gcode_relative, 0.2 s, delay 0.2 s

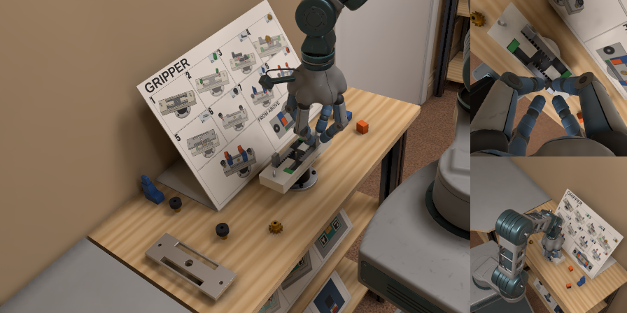R 401 -14 108, 5 3 -100, 17 -99 -3, 24, tips 0 -22 158, 21 0 157, 0 21 157, -21 0 157. Base. Camera -123 581 722, 62 -46 -64, -68 -72 -14

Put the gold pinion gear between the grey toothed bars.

G91 G1 X-6.2 Y18.5 Z7.0 A-0.8 B1.0 C7.0 S23.7
